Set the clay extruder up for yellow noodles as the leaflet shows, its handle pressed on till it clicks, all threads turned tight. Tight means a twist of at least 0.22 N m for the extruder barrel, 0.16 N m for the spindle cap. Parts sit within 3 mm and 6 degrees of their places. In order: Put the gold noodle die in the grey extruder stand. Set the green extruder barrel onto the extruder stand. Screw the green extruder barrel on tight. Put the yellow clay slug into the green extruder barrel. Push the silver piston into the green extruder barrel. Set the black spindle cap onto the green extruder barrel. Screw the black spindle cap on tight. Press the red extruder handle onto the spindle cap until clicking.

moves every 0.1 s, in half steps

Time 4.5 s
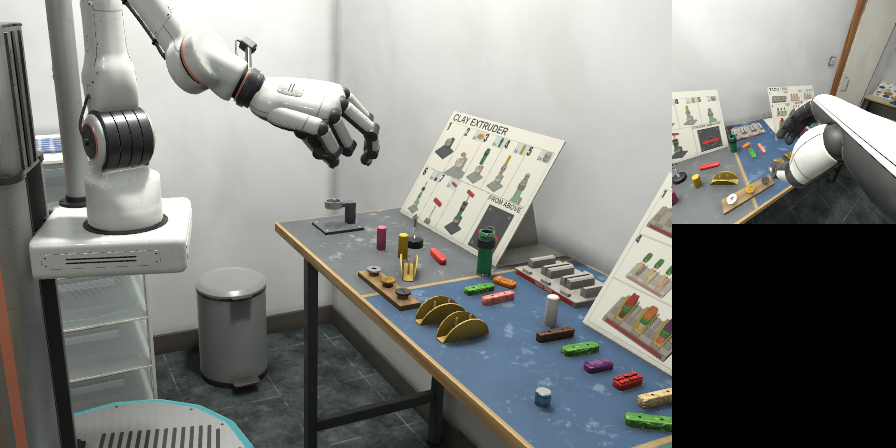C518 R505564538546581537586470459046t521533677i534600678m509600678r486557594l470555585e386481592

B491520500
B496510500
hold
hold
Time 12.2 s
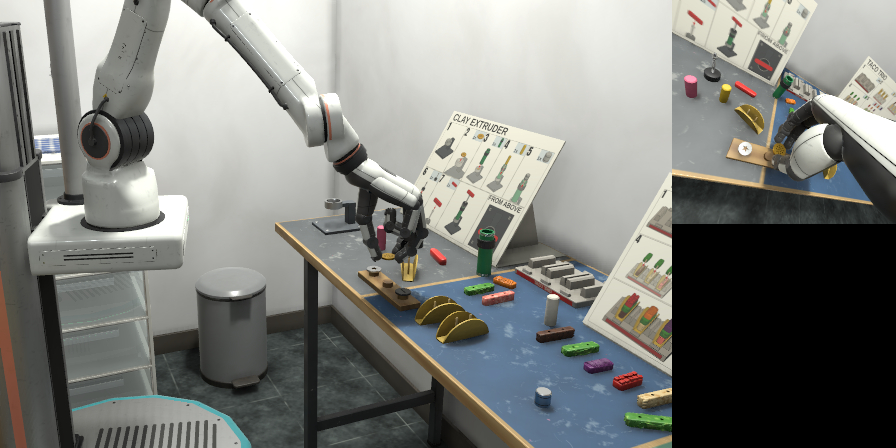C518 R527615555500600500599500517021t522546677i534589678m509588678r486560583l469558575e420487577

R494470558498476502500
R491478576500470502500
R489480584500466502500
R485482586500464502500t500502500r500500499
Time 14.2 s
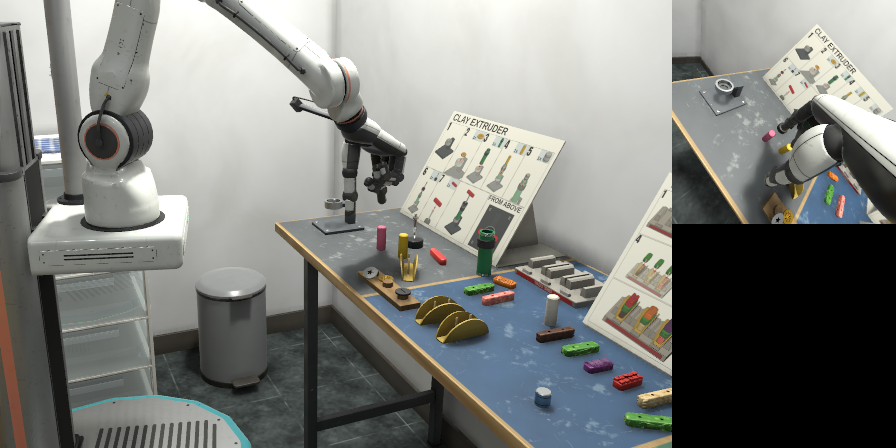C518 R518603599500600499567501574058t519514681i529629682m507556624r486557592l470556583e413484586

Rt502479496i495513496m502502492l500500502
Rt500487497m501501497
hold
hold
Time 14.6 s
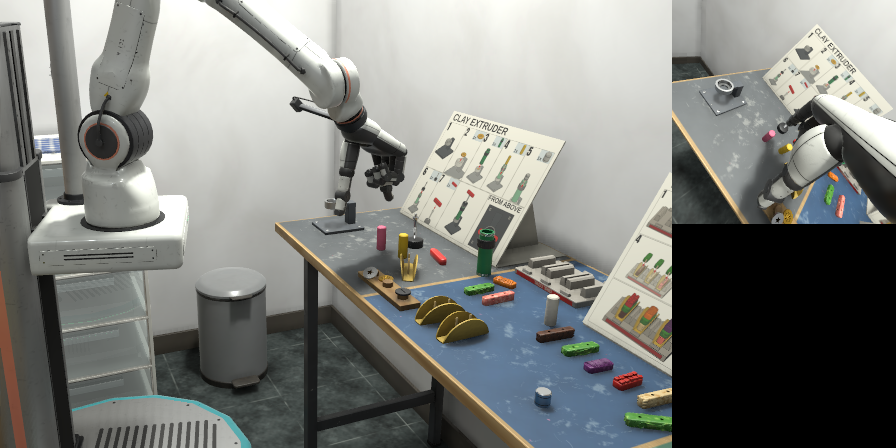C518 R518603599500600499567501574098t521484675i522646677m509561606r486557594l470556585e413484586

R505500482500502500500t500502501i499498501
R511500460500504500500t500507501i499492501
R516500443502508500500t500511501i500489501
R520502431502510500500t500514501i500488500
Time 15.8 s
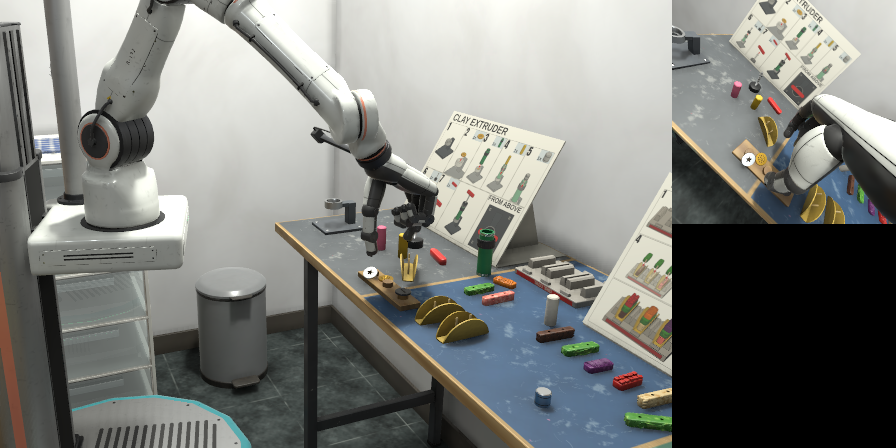C518 R530614561499600501578500563047t522515677i522604665m509561606r486557594l470556585e430492571

R503530486t500510493i502491492
R500522490t500511484i500497498
Rt501511480i500497500
R498502500t501510485
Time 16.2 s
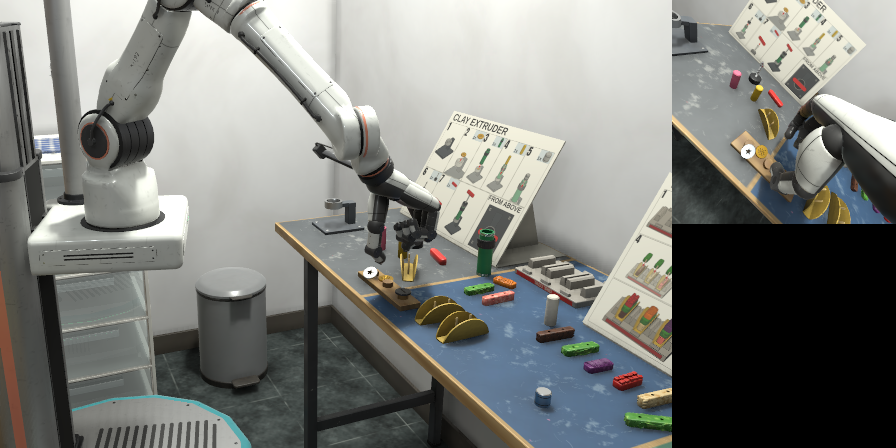C518 R531619558499600500578500563028t522530662i524597657m509561606r486557594l470556585e433495569

Rt500504498
Rt500500504i501496499m500500497r500500497l501500498
Rt500500499i500499500m500501500r500499500l501500500
Rt501502496r500500501
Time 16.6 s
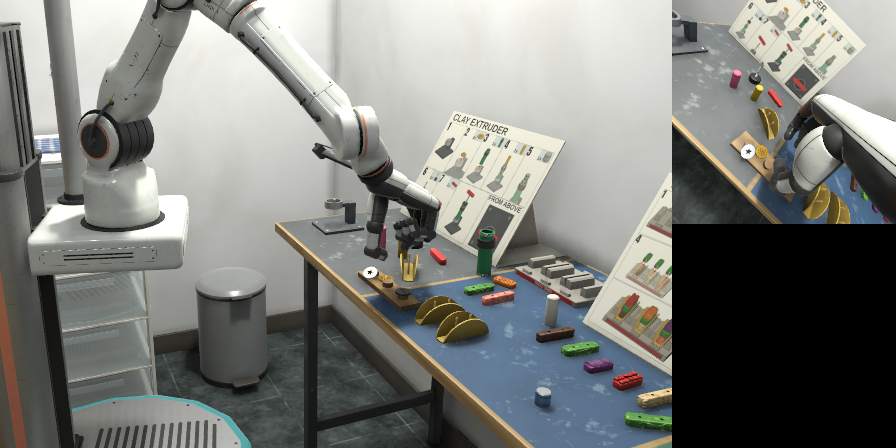C518 R531619558500600500578500563023t523534657i524594657m509562604r486557593l470556584e432494569

Rr500500501l500500501
Rt501503499i500501500
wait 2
R494512506
R490528512
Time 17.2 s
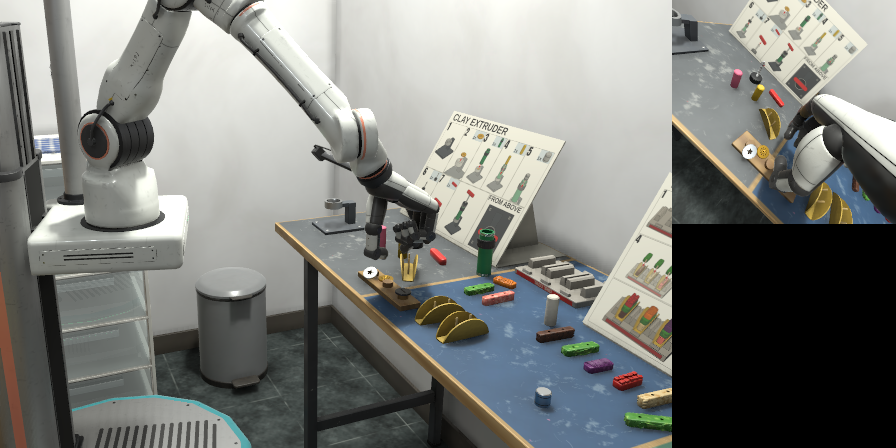C518 R530620559500600500578500563020t524537655i524596657m509562606r486557594l470556585e433495569

R487540516
R487544516
R488546512
R494538508
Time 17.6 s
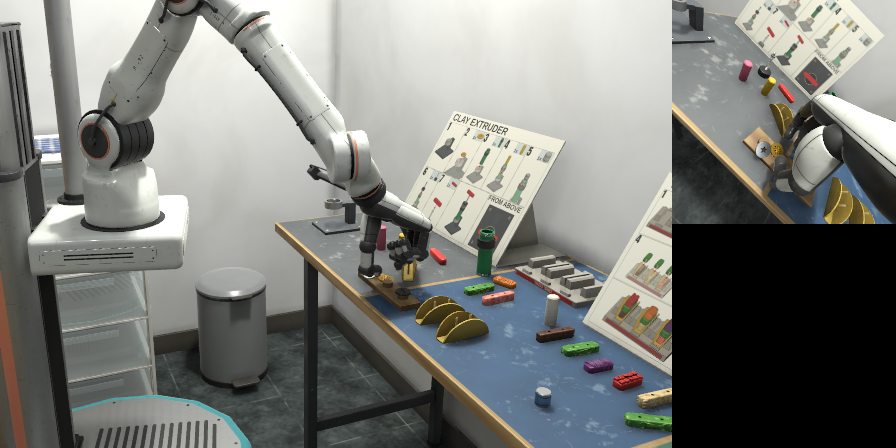C518 R528630562499600500578500563020t524537655i524596657m509562606r486557594l470556585e436497569

R496526504
R496518500
R498506500500500498500
hold
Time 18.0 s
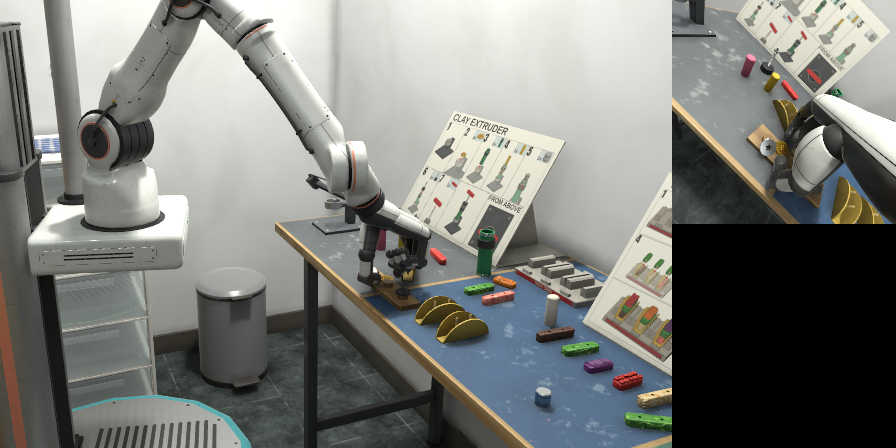C518 R528634562500600500578500563020t524537655i524596657m509562606r486557594l470556585e438498568

hold
hold
Rt500501499
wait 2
R498500500
R500502500
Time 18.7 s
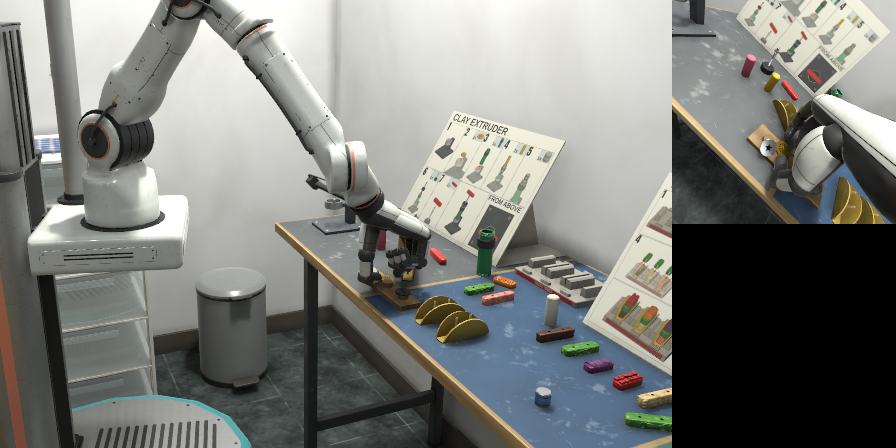C518 R528635562500600500578500563019t524538654i524596657m509562606r486557594l470556585e438498568

R500502500
hold
Rt500499501
Ri500500499
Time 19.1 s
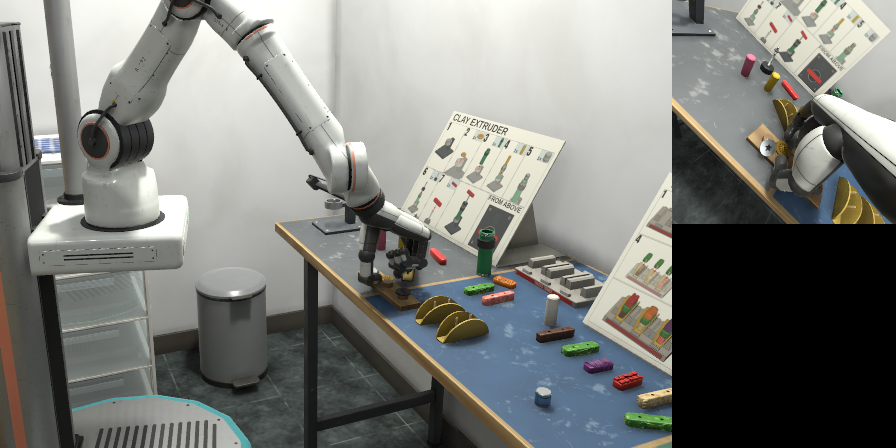C518 R528635562500600500578500563019t524538654i524596657m509562606r486557594l470556585e438499568

hold
hold
R498498500
R498496500
Rt499499501i500500501
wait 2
Rt500505500i500495500
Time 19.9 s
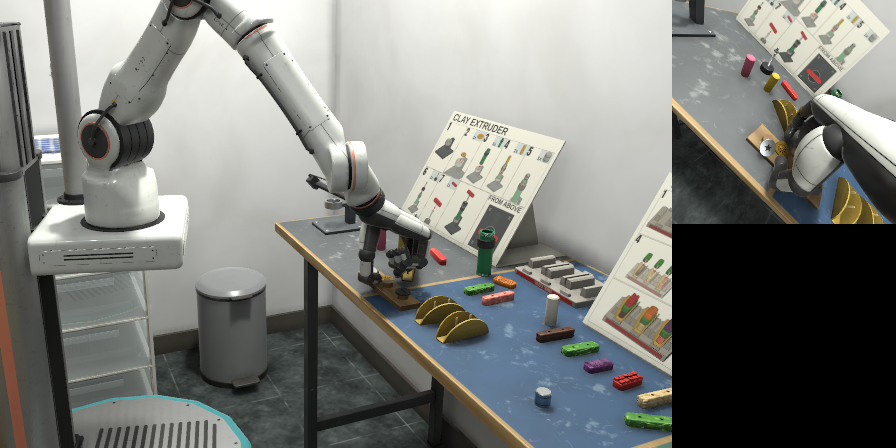C518 R528634562500600500578500563020t524537655i524596657m509562606r486557594l470556585e438498568

hold
Ri501495500
Rt501502500i501495500
Ri501495500
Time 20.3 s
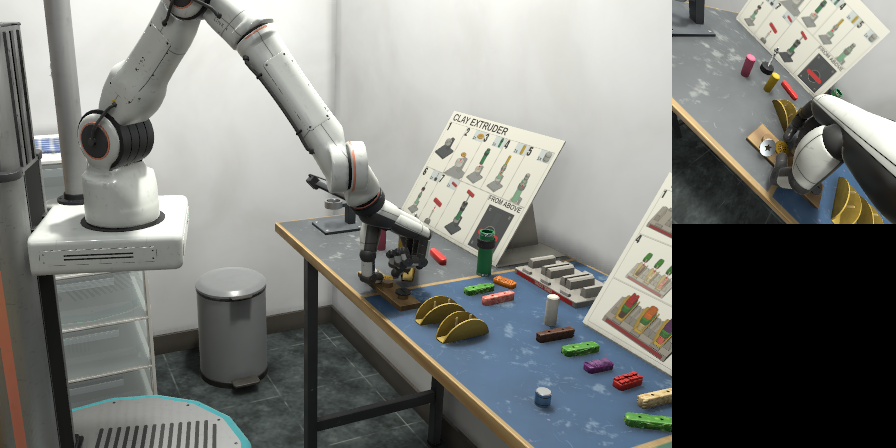C518 R528634562500600500578500563012t524543655i525589657m509562606r486557594l470556585e438498568

Rt500502500i500495500
Rt500503500i500495500
Rt500499499i500499499
Rt500502498i500497498m500500498r500500498l500500498
Ri501496498m500499495r500500496l501500496
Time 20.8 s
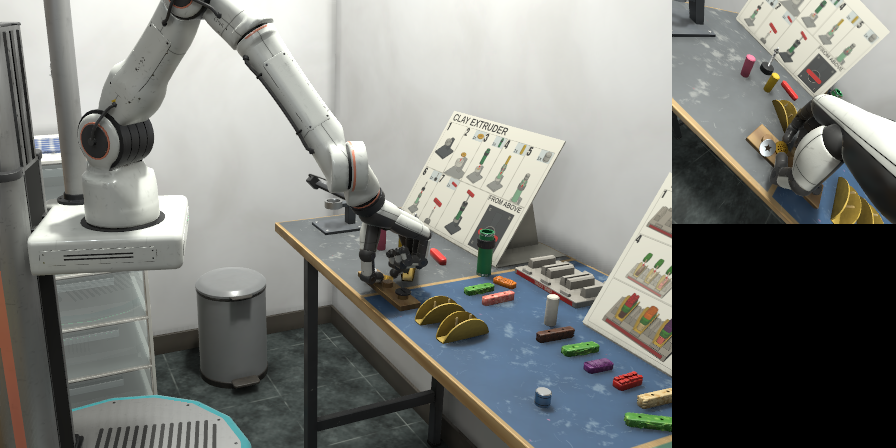C518 R528634562500600500578500563010t524543654i525586656m509562604r486557593l470556584e438498568

Rt501504499r500500496
Ri501496499m500500495r500500496l501501496
Rm500500495r500500496l501501496
Rr500500496
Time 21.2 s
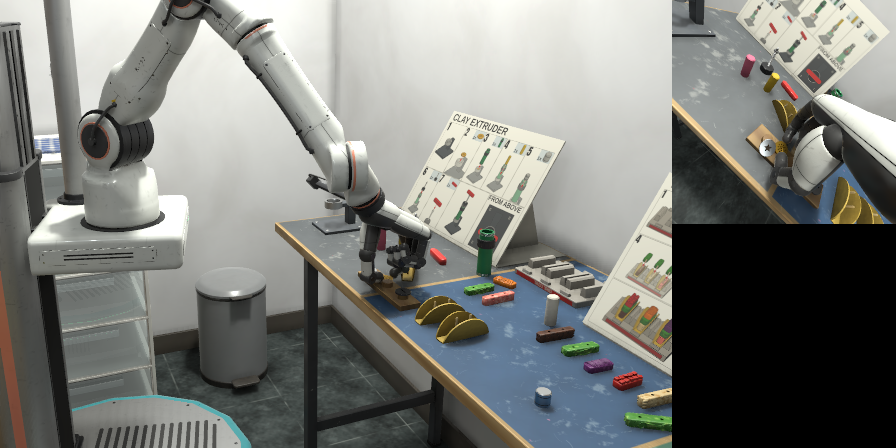C518 R528634562500600500578500563010t525543655i526586657m509562598r486557588l470556579e438498568

Rm500500496r500501496l500501497
R498496500m500500496r500501496l500501497
R498492500
R500488500m500501497r499502498l500501498
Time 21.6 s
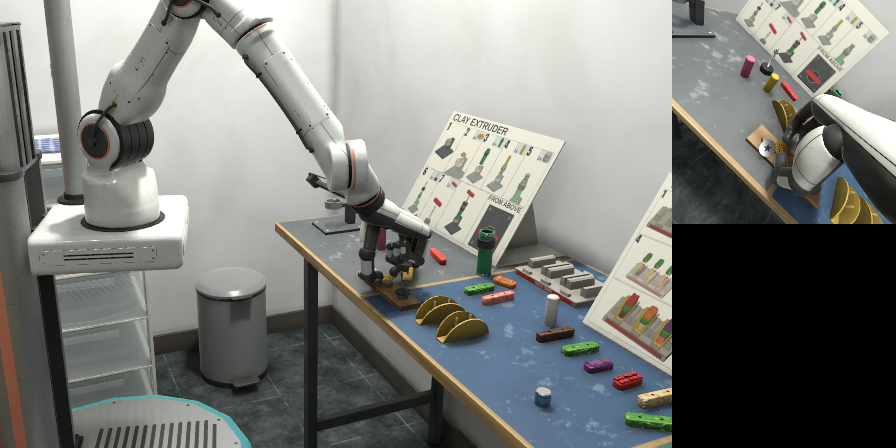C518 R528633562500600500578500563010t525543655i526586657m509562593r486558583l470558575e437498568

R500484500
R500482500
R498480500r500502499
R498480502t500505498i500496498
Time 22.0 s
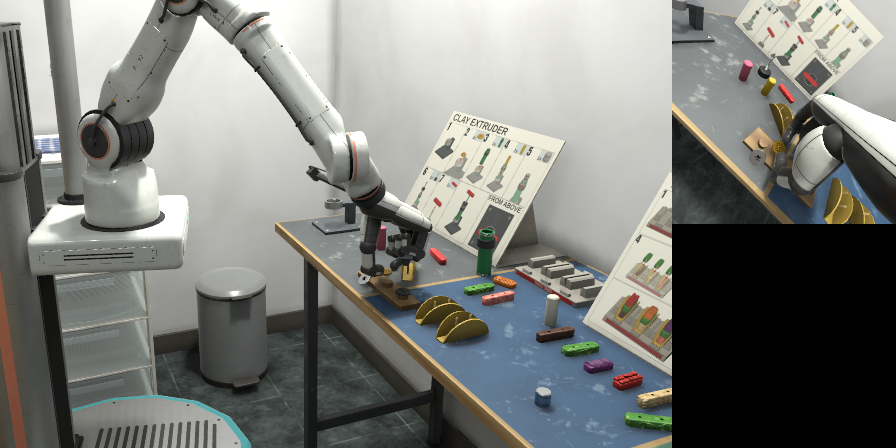C518 R528630562500600500578500563010t525543655i526585657m509563592r486560582l469558574e436497569

R498482502r500501499
R500482500
R500480500
R498480500
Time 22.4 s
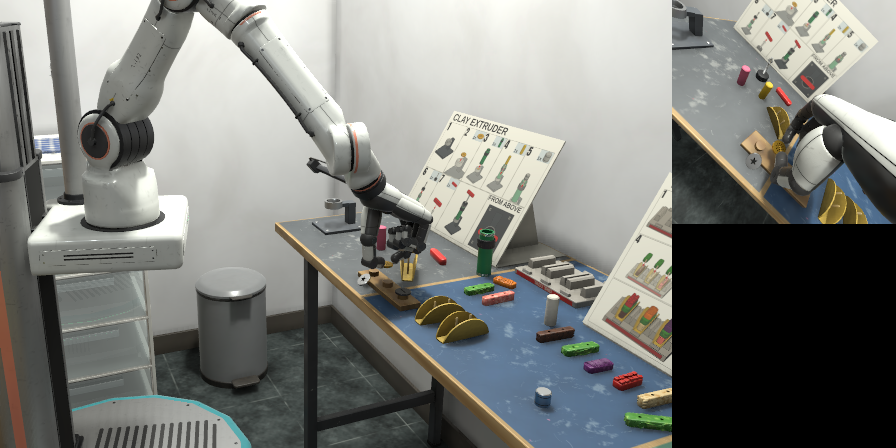C518 R528626562500600500578500563009t525543655i525586657m509563592r486560581l469558574e434495570

R498482500
R498486500
hold
hold
hold
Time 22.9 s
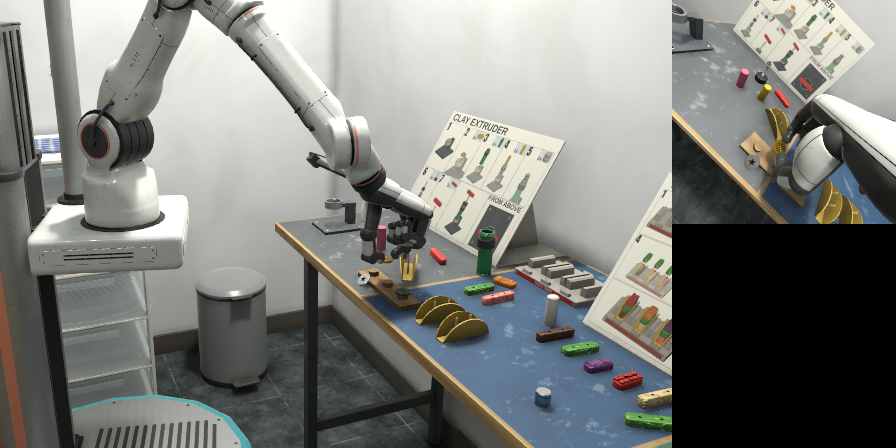C518 R528624562500600500578500563009t525543655i525586657m509563592r486560581l469558574e433494570

R500504492
R503510482
R503512476
R503514472
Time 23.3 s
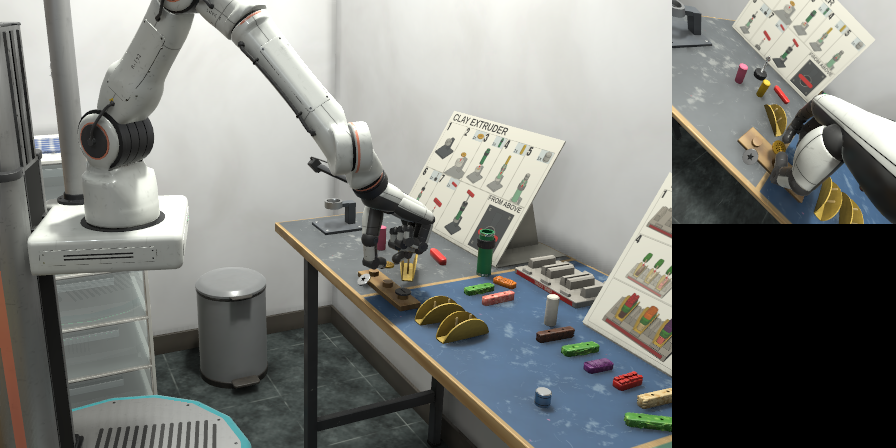C518 R529626559500600500578500563009t525543655i525586657m509563592r486560581l469558574e435496568

R503518472
R503518478
R500516488
R498512494
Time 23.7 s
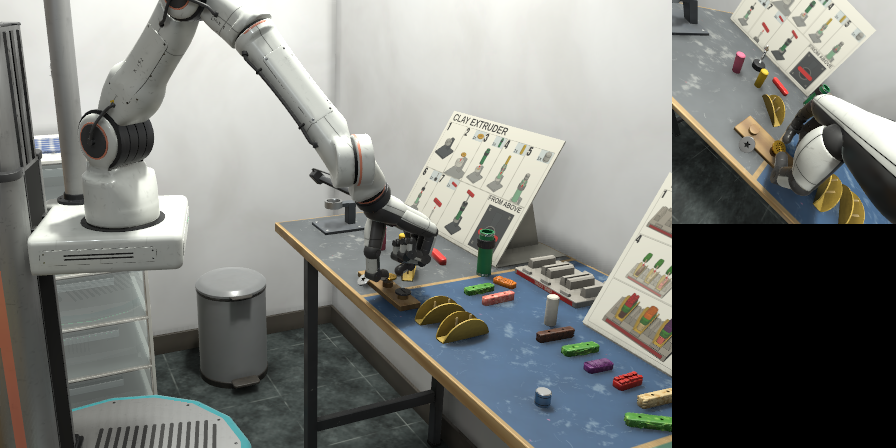C518 R530630554500600501578500563009t524543655i525586657m509563592r486560581l469558574e437499565

R498506498
hold
hold
R498500502
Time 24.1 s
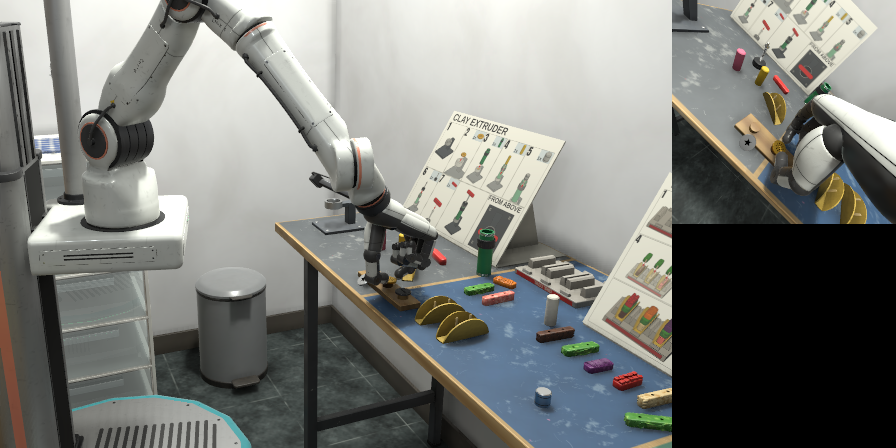C518 R530631554500600500578500563009t524543655i525586657m509563592r486560581l469558574e438499565

hold
R498502500
hold
hold
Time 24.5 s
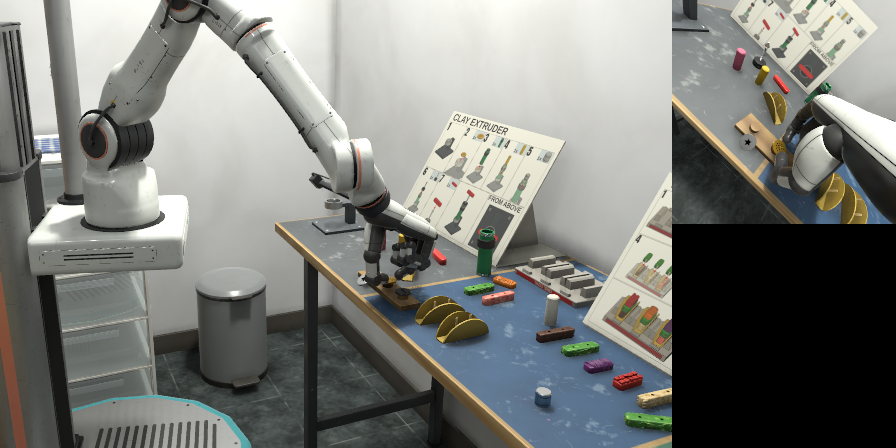C518 R530632553500600500578500563009t525543655i525586657m509563592r486560581l469558574e438500564

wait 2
Rt500502499i500498499
Rt500499500i500499500
Ri500501500
Rt500498500i500502500
Rt500497500i500504500
Rt500494500i499508500m500499505r500499502l500499502
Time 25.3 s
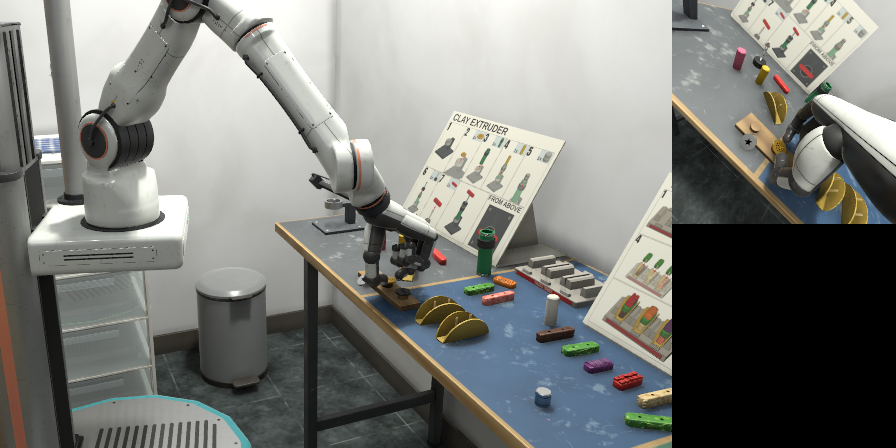C518 R530632553500600500578500563011t524542655i525587657m509563592r486560581l469558574e438500564

Ri499508500m500499508r500500505l500500504
Rt500498500m500500509r500500506l500499505
Rm500500508r500499504
Rr500500504l500499502
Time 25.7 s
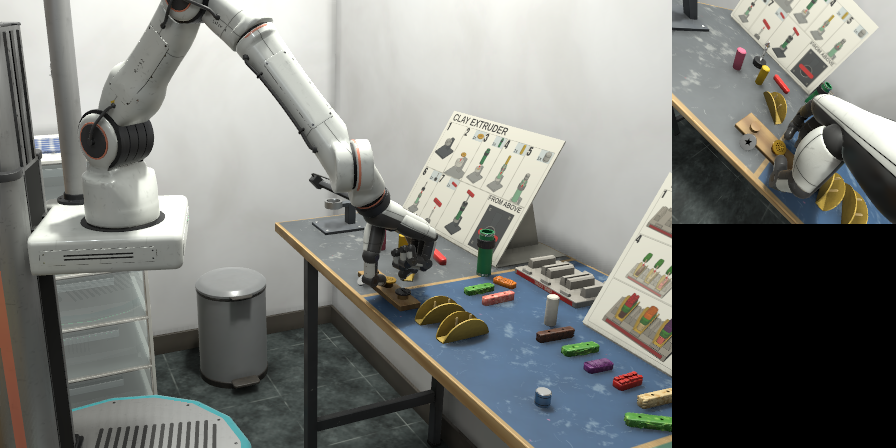C518 R530632553500600500578500563020t524537655i524595657m509562602r486560587l469557579e438500564

Rm500500503r500500503l500500502
Rm500500502r500500503l500500502
Rr500499502l501500502
Rr500499502l501500502
Rr500499502
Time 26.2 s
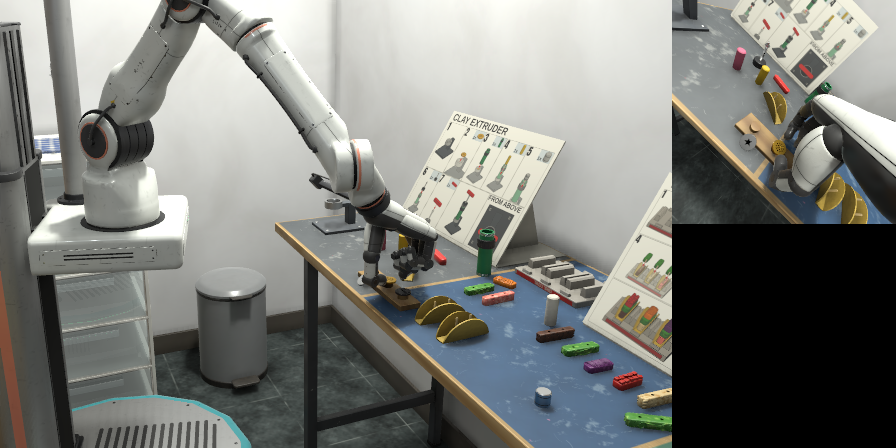C518 R530632553500600500578500563019t524538655i524596657m509562605r486559591l469557582e438500564

Rl500499502
Rr500499502
hold
Rl501499501
R498490502
R498478502
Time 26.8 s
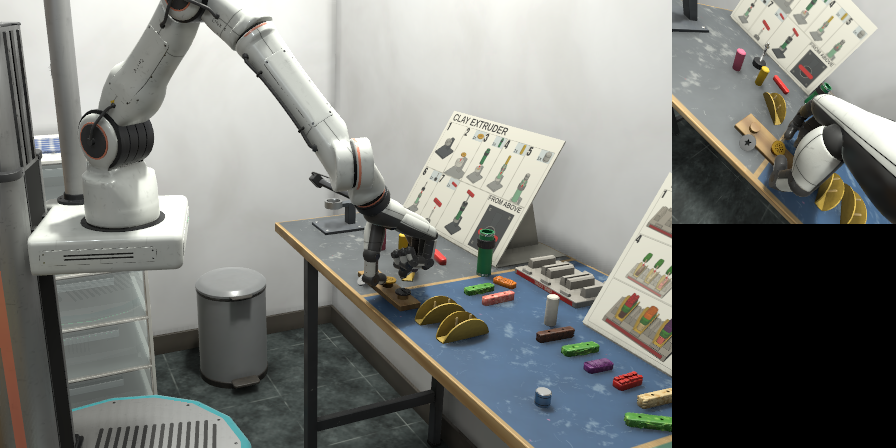C518 R530630554500600500578500563019t524538655i524596657m509562605r486557594l470555585e438499565

R500464498
R500452494
R502446492
R502448488
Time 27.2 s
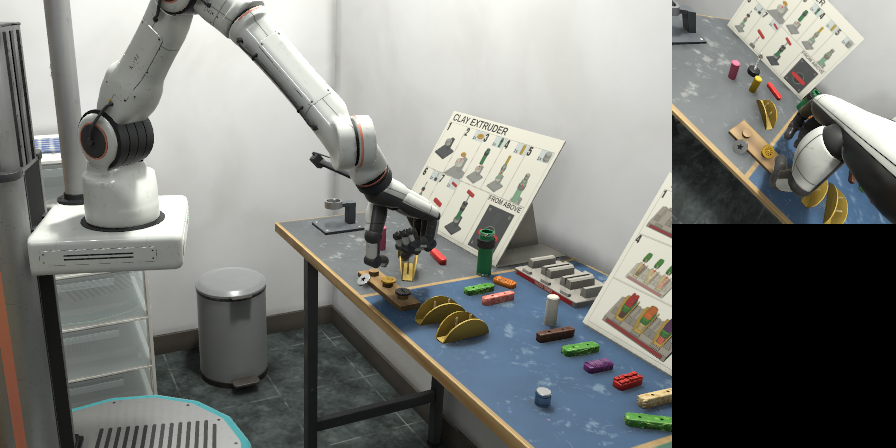C518 R530620552501600500578500563019t524538655i524596657m509562605r486557594l470555585e434496566

R502458488
R502468492
R502478496
hold
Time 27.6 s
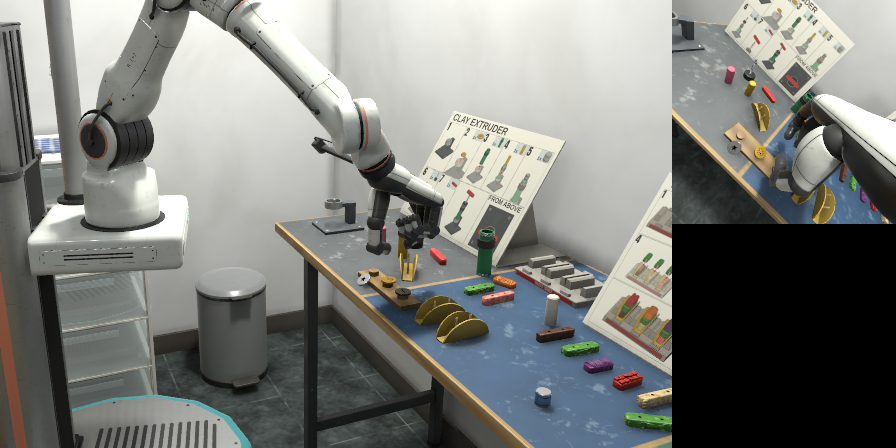C518 R531614550500600500578500563019t524538655i524596657m509562605r486557594l470555585e432495567

hold
hold
Rt500499502i500502503m500500501
Rt500491511i499512513m499501516
R498498500t499472521i501532521m498515544
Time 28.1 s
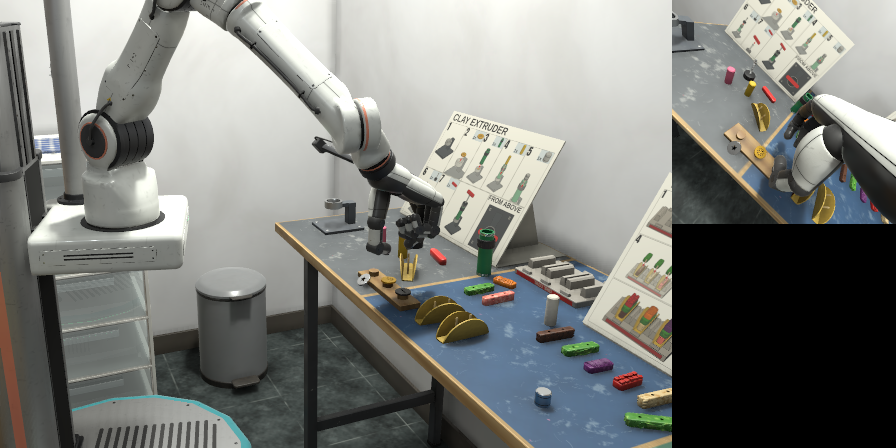C518 R531614550500600500578500563024t524535658i524600662m509561609r486557594l470555585e432495567

Rt500461520i507544517m498555566
Rt498461510i506534507m501582553
Rt498475500i505515499m501570525
Rt498487497i505507498m502533502
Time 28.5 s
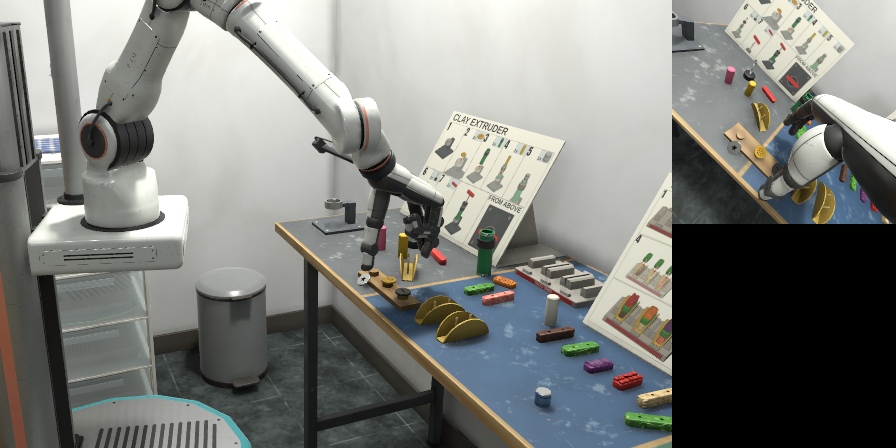C518 R531614550500600500578500563129t523490677i529644678m508638679r486557594l470555585e432495567

Rt499494498m501511499
Rm501504500
hold
hold
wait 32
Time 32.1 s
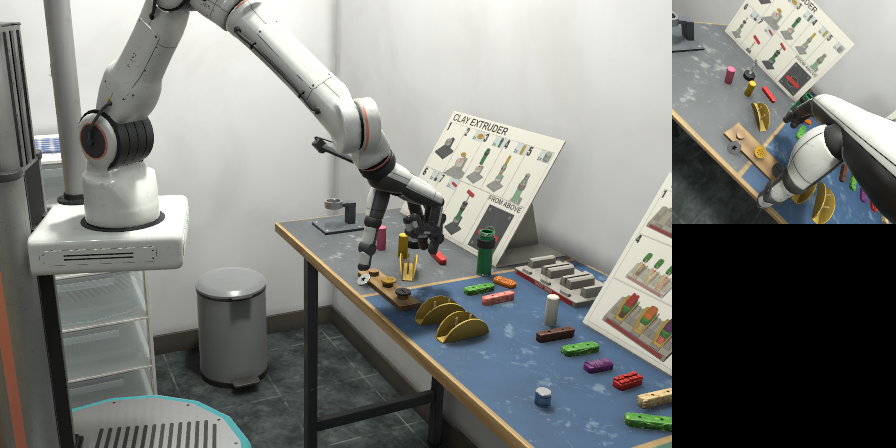C518 R531614550500600500578500563136t521485675i534649677m509649678r486557594l470555585e432495567

R496506504t500510502i500493501m500495500
R492514508t500516502i500487501m500490500
R490518512t500516501i500486501m500488500
R490518512t500511500i500488500m500488500
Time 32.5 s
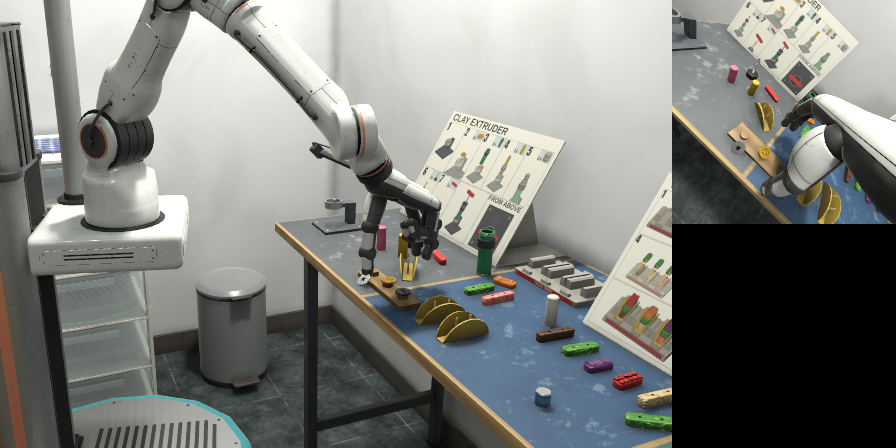C518 R530618552500600500578500563114t522501677i534634678m509638678r486557594l470555585e432495567

R490520512t500510500i500489500m500488500
R492520512t500513500i500489500m500488500
R492520508t500513500i500489500m500488500
R492522506t500510500i500489500m500488500
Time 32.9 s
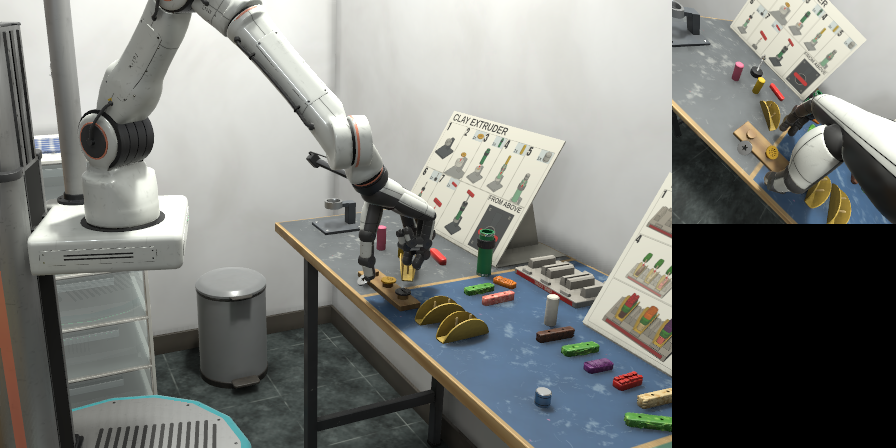C518 R528622554500600500578500563085t522515677i534620678m509622678r486557594l470555585e433495567

R494522506t500509500i500489500m500488500
R496522504t500509500i500488500m500488500
R498518502t500509500i500488500m500488500
R498514500t500509500i500489500m500488500
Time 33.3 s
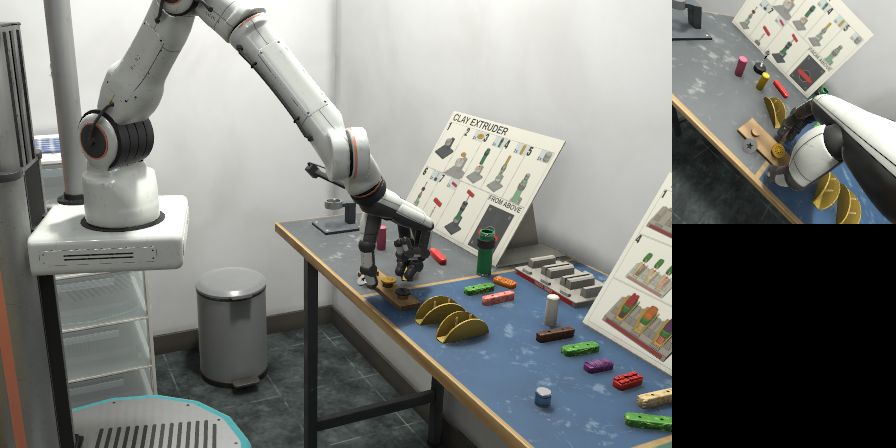C518 R528627555500600500578500563059t522526677i534605678m509607678r486557594l470555585e435497566

R498508500t500508500i500494500m500495500
Rt500503500i500497500m500495500
Rt500503500
Rt500502499i500497499r500500499l500500499
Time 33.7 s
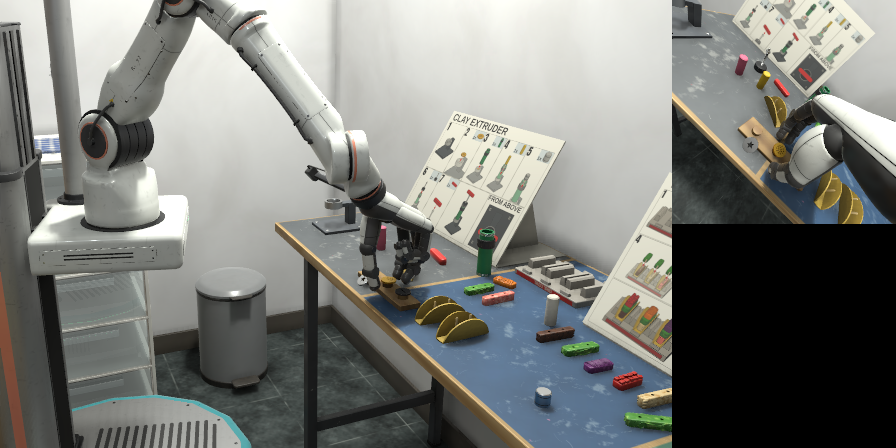C518 R528628554500600500578500563046t522532677i534600678m509600678r486557594l470555584e435497566

Rt500502500i500499500r499500500l501500500
Rl501500500
Rt500501500i500498500m500497500l500500501
Rt500505500i500495500m500495500
Ri500495500m500495500
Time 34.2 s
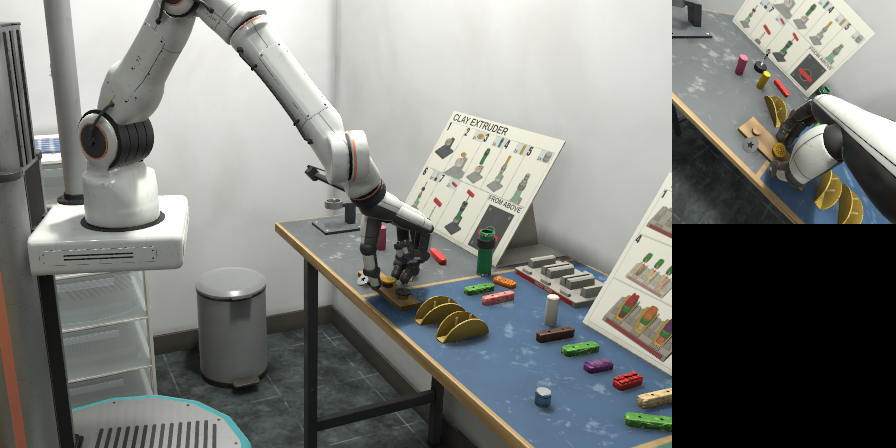C518 R528628554500600500578500563039t522536677i534596678m509596678r485557594l469555585e435497566

Rt500505500i500495500m500495500r501500500
Rt499504500i500495500m500495500
Rt499504500i500495500m500495500
Rt500504500i500495500m500495500
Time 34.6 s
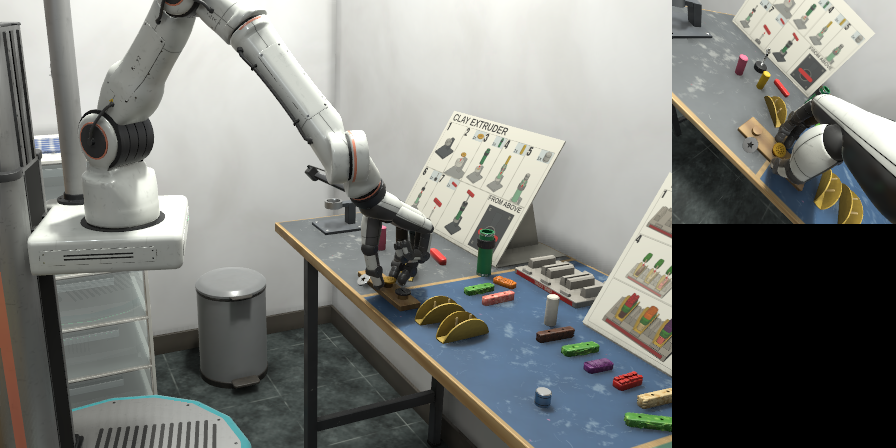C518 R528628554500600500578500563028t521541677i534590678m509590678r486557594l470555585e435497566

Rt500504500i500495500m500495500
Rt500504500i500495500m500495500
Rt500499500i500499500m500495500
Rt500502500i500498500m500499500
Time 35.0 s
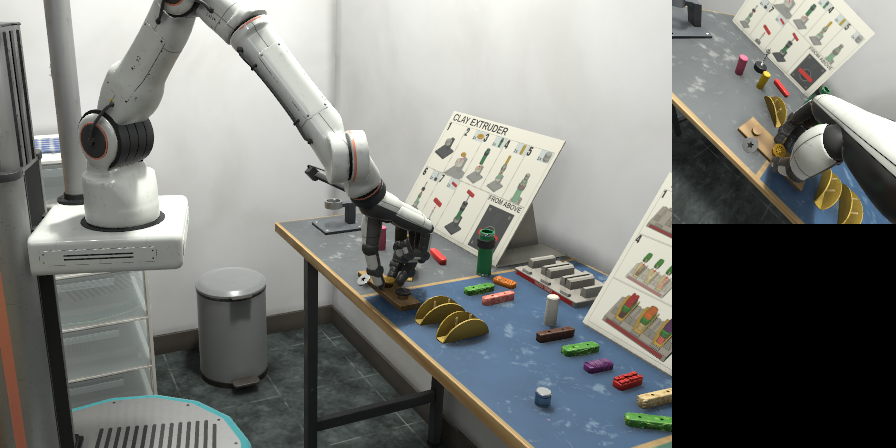C518 R528628554500600500578500563024t521541677i534587679m509585678r486557594l470555585e435497566

Rt501506499i499497499m500499499r500500499l501500499
Rt501511497i499495498m500498498r500500496l501500496
Rt501508498i499496499
Rt501508498i499495499m500497499r500500496l501501496
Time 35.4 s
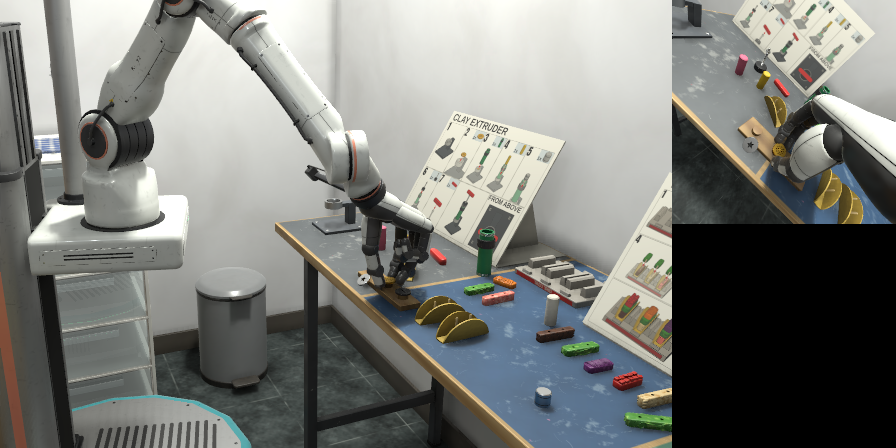C518 R528628554500600500578500563022t521543677i534587678m509586678r486557591l470555582e435497566

R500494500r499500496l501501496
R500488500i499494498r499500496
R498482502t500508498r500501496l500501497
R498480502r500501496l500501497
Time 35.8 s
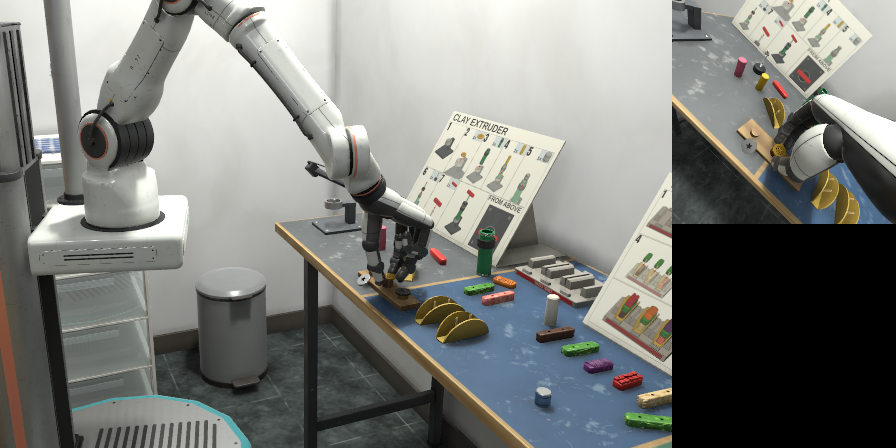C518 R528626555500600500578500563021t521543677i534587678m509585678r486557586l470557577e434497566

R498478500r500501496l500501497
R498474500t501509498m500496499r500501496l500501497
R498470500
R498470500r499502498l500501498
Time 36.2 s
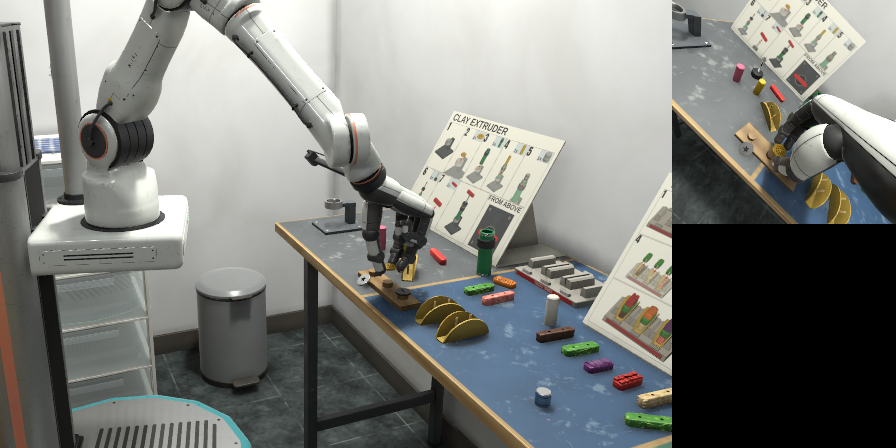C518 R528620554500600500578500563021t521543677i534587678m509585678r486558582l469558574e432495568

R500480500t501510498r499502498l500501498
hold
Rr500502498
hold
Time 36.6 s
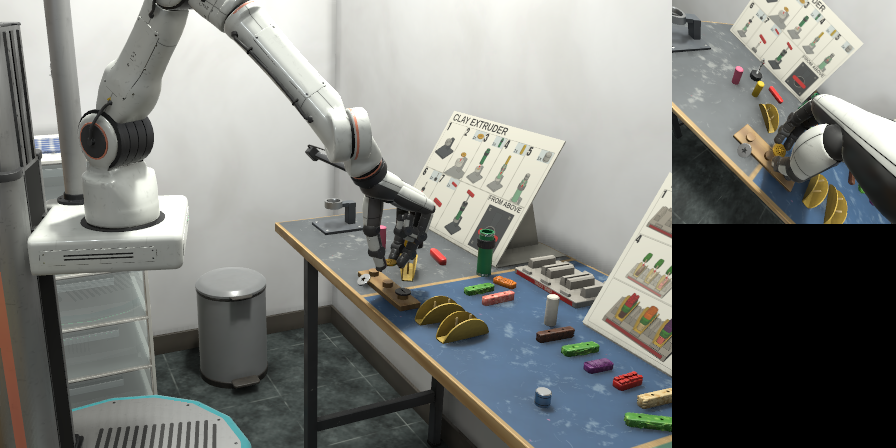C518 R528619554500600500578500563021t521543677i534587678m509585678r486561579l469559572e431494568

R498494502i499494498
R498478502
R496460506500498500500
R493460534500490500500
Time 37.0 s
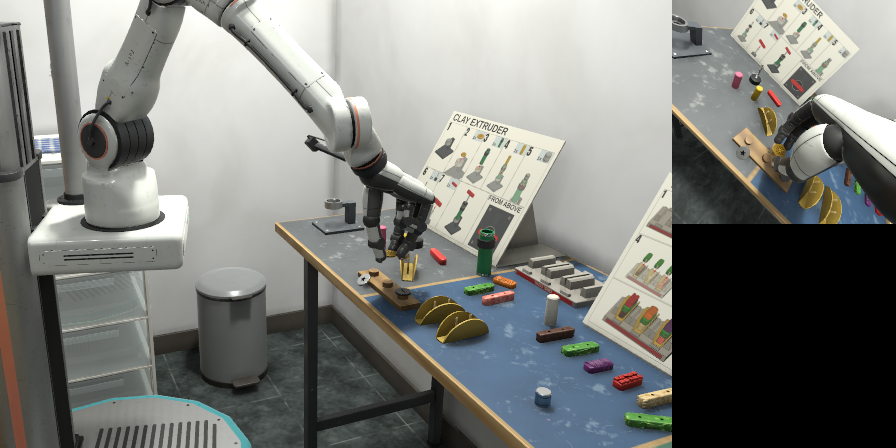C518 R528613556500600500577499564021t521543677i534586678m509585678r486561579l469559572e429493569

R490468566500482500500
R485478588498476502500
R478482597500474502500
R474486601500472500500
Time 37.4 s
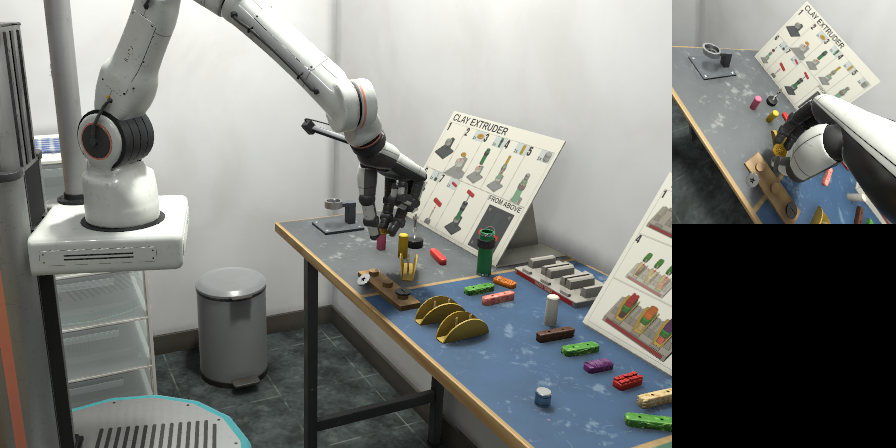C518 R524609575500600499564501577021t521543677i534586678m509585678r486561579l469559572e426489576

R470486601502470500500
R468486599502470500500
R469488597502470500500
R472488599504472502500
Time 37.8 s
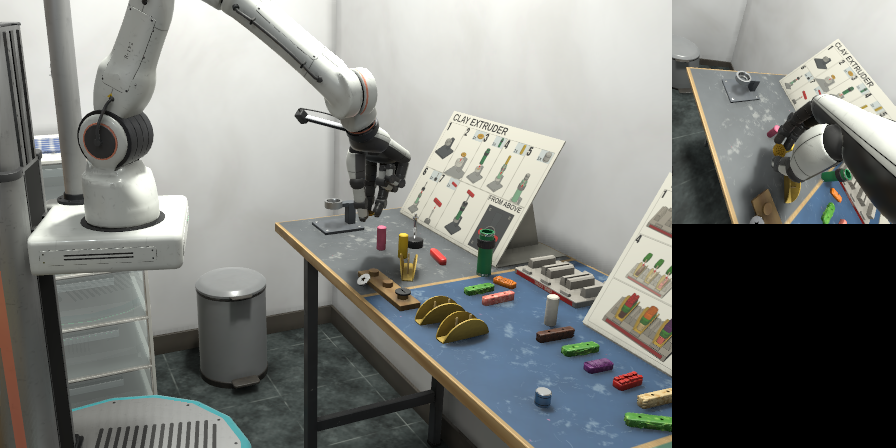C518 R518606597501600499545501589021t521543677i534586678m509585678r486561579l469559572e422487583

R474488601504472502500t502511497i499494499m500496498
R474488601502472502500
R474488599502472502500
R476484599504472500500
